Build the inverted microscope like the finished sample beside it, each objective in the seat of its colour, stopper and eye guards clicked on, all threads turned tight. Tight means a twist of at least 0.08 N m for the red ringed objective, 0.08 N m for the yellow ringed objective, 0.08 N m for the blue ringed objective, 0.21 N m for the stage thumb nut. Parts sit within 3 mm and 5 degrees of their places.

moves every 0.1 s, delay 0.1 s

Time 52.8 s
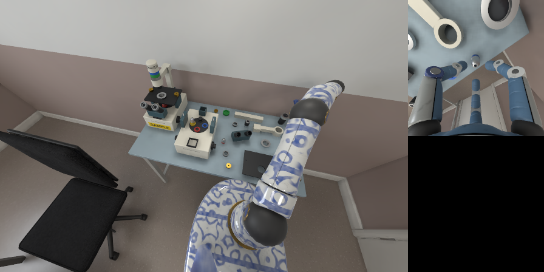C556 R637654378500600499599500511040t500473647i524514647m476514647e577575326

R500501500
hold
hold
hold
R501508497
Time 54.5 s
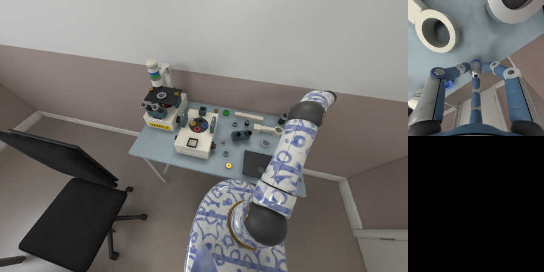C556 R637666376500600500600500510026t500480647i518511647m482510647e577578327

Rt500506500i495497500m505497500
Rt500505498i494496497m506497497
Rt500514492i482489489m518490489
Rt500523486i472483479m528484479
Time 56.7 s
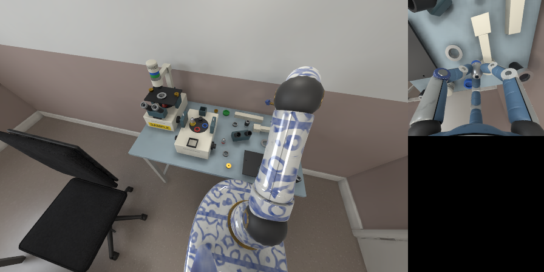C556 R594643376500600500580500561017t500485646i515509646m486509646e549549316

R449482500500481500500
R450482500499482500500
R451482500499482501500
R450482499500482501500
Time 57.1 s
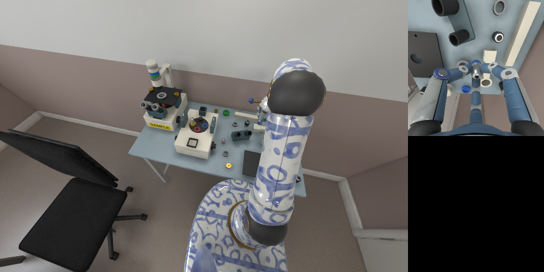C556 R575637377501600500562499579017t500485646i515509646m486509646e543544309

R450482499500482500500
R450482500499482500500
R451483500499482501500
R451483500500482501500
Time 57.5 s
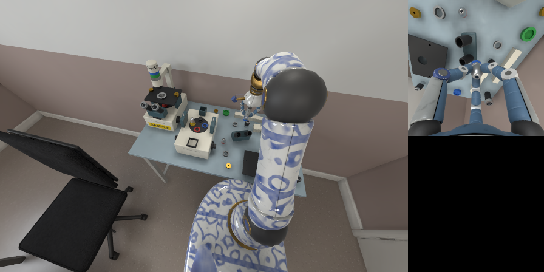C556 R552629377501600500538500593017t500485646i515509646m486509646e536539302

R450482499500482500500
R450482500500482500500
R450482500500481501500e486500496
R450483500500481501500
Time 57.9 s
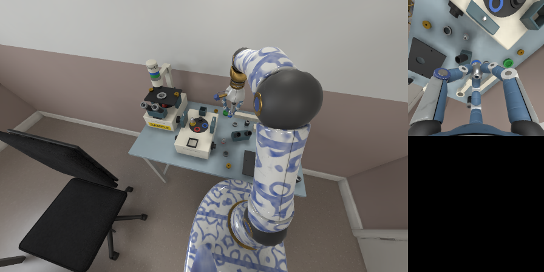C556 R530621377501600500511499599017t500485646i515509646m486509646e531537298

R451483500500482500500
R453485500499483500500
R459495499499485501500
R467506499500488501500
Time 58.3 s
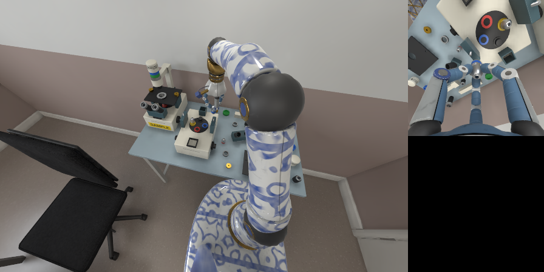C556 R507615377501600500481500598017t500485646i515509646m486509646e524539299

R478520500500492501500
R488531500500496501500
R496533501
R499529500
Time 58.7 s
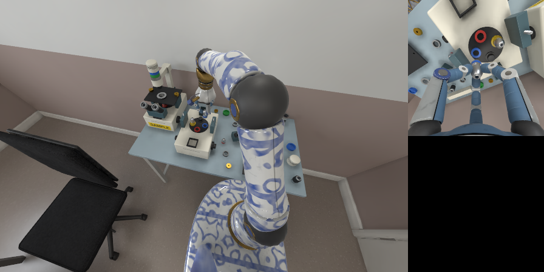C556 R500625377500600499473501596017t500485646i515509646m486509646e521541301

R500520499
R501511499
R501505500t500522487i469482476m530484478
hold
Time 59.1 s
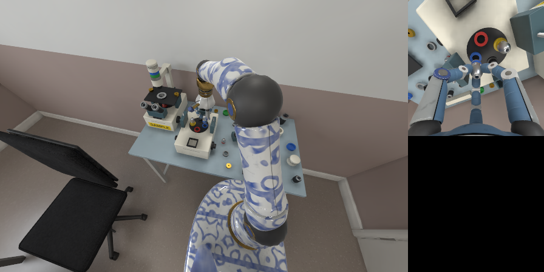C556 R500633377500600500473500596017t500485646i515509646m486509646e520542303

R500501500
hold
hold
hold
R501503500
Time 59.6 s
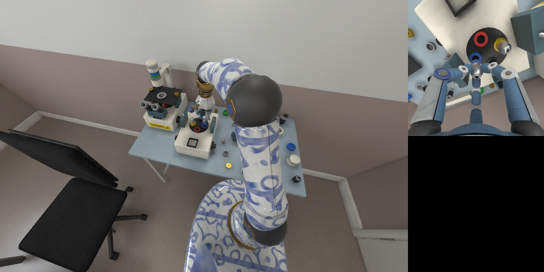C556 R500633377500600500473500596017t500485646i515509646m486509646e520542303

R501507499
R501512498501500501500
R501514498
R501511499500500501500
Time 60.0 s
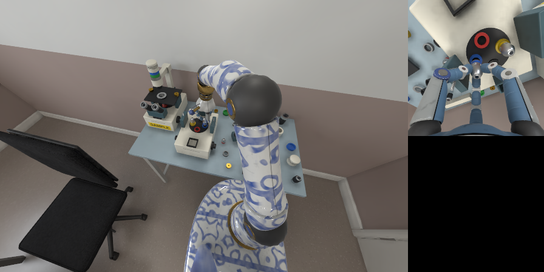C556 R501637377499600501473499596017t500485646i515509646m486509646e520543304

R501508500
R501505500
R500503500
hold
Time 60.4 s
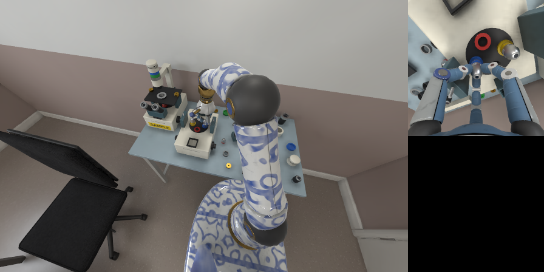C556 R501640377498600501473499596017t500485646i515509646m486509646e521543305

hold
R500502500500506500500
R500502500500512500500
R500499500500509500500
R500497500
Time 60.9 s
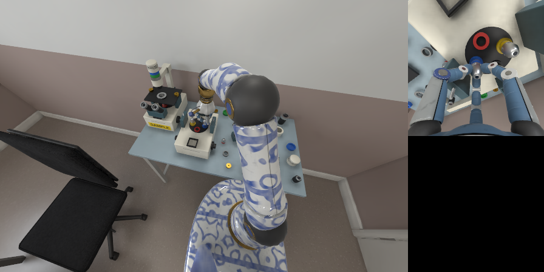C556 R501640377498600501482499598017t500485646i515509646m486509646e520543305

R500497500500501500500
hold
Ri468482475m529483478
hold
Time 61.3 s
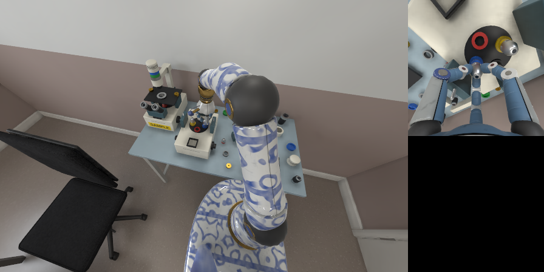C556 R501640376498600501485499599017t500485646i515509646m486509646e520543304

Rt500517491i475486483m523487485
R500499500t500506497i491495495m508495496
R500500500t500499500i501500500m500501500
Rt500499500i501501500m499501500
Rt500499500i501501500m499501500
Rt500499500i501501500m499501500
Rt500495500i504503500m496503500
Rt500493500m495503500
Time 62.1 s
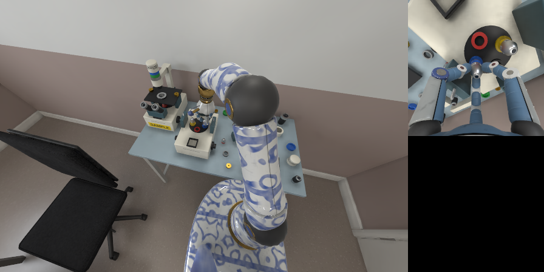C556 R501640377498600501485499599023t500481647i518510647m483510647e520543304

Rt500495500m496502500
hold
R501499500i501500500
R503497502499498499500
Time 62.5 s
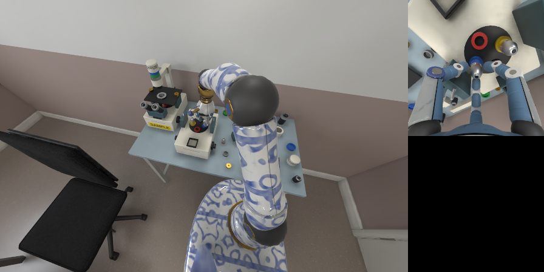C556 R501640377498600501485499599033t500475647i521513647m479513647e520543304

R506495505499496498500
R507499512
R504503516
R486503511
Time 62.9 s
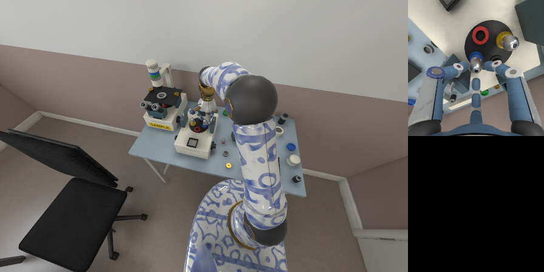C556 R503639380500600500481500598034t500475647i522513647m479513647e520546308

R471500501
R479498491t500507498
R502497487t500512497
R517496490t500507498
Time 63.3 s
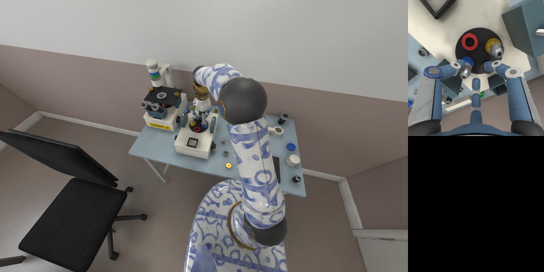C556 R497639380500600500481500598036t500472647i522513647m479513647e518546307

R517498498t500503499
R512503509t500499501
R506504515
R486503511t500498501
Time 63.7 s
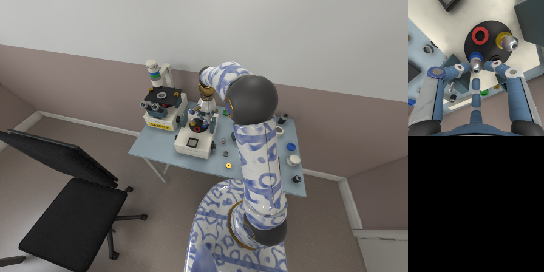C556 R503639380500600500482500598033t500476646i522513647m479513647e520545308

R471501502
R478499491t500506498e490498493
R501498487t500512497
R516496490
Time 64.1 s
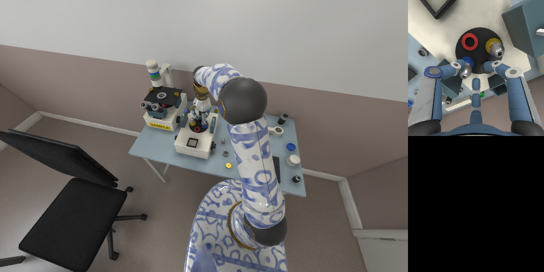C556 R497640380500600500481500598036t500471648i522513647m479513647e517546307

R518498498t500501500
R513502509t500499500
R505503515
R486503511t500499500
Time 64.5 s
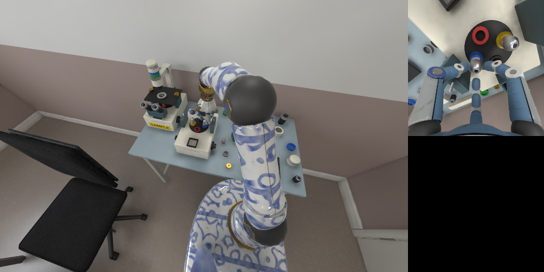C556 R503639380500600500481500598034t500476646i522513647m479513647e519546308

R471501502
R479499492
R502498487t500512497
R517496489t500507498
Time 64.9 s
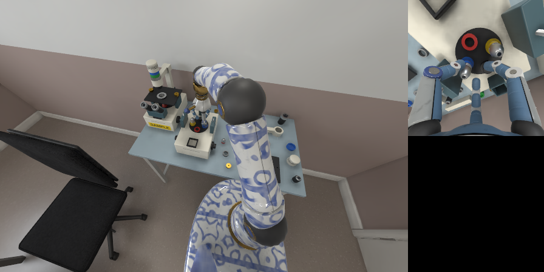C556 R497640380500600500481500598036t500472647i522513647m479513647e517546307

R517498498t500502500
R512502510t500499501
R505504515t500498501
R487503511t500498500
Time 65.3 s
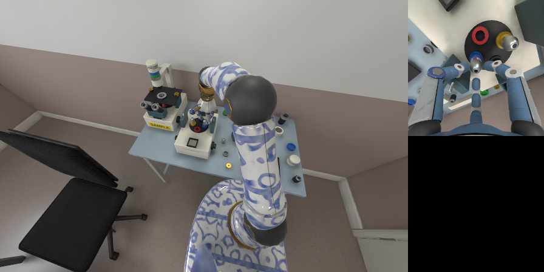C556 R503639379500600500481500598033t500477646i522513647m479513647e520544306

R471501502
R479498492t500506498
R501497486t500512497
R516496489t500508498
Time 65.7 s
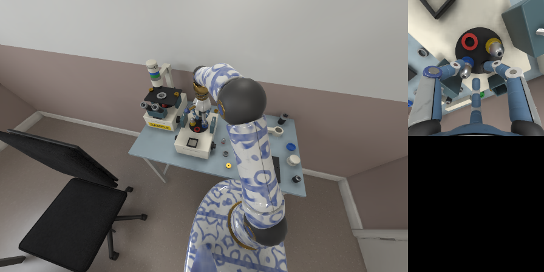C556 R497639379500600500481500598035t500473647i522513647m479513647e518545306

R517498499t500502500
R513503510t500499501
R506504515
R486503510t500498500
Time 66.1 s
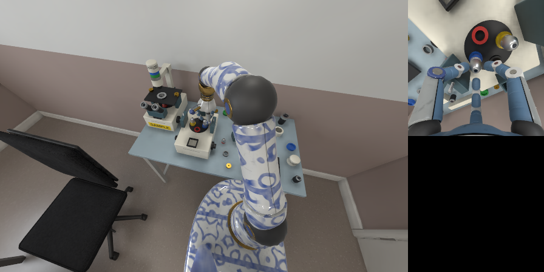C556 R503639379500600500481500598033t500477646i522513647m479513647e520544306

R471501502
R478498491t500506498
R499497486t500512497
R509496488t500507498
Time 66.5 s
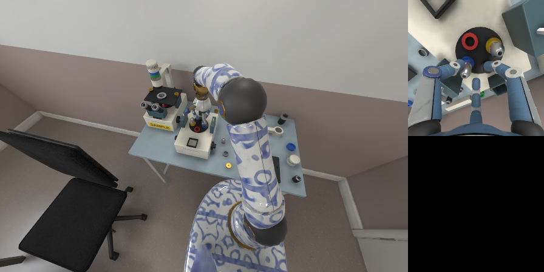C556 R497639379500600500481500598035t500473647i522513647m479513647e518545306

Rt500501500
Rt500499501
Rt500498501
hold
